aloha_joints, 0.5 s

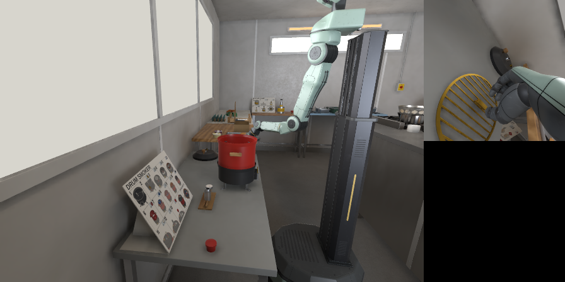R joints 49 11 73 24 -49 -69, 504 -395 71, 2 -34 -94, 100 6 0, 28, tips 20 33 149, 30 80 150, 8 79 149, -13 48 80. Torso joints 740. Base. Camera 406 1312 597, 20 -95 -25, -98 -20 0
[0.855, 0.199, 1.275, 0.424, -0.859, -1.212, 0.24, 0.020, 0.033, 0.149, 0.030, 0.080, 0.150, 0.008, 0.079, 0.149, -0.013, 0.048, 0.080, 0.740, 0.000, 0.000, 0.000]

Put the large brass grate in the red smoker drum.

[0.851, 0.229, 1.114, 0.469, -0.735, -1.274, 0.18, 0.020, 0.039, 0.147, 0.030, 0.077, 0.150, 0.008, 0.077, 0.149, -0.013, 0.048, 0.079, 0.740, 0.000, 0.000, 0.000]
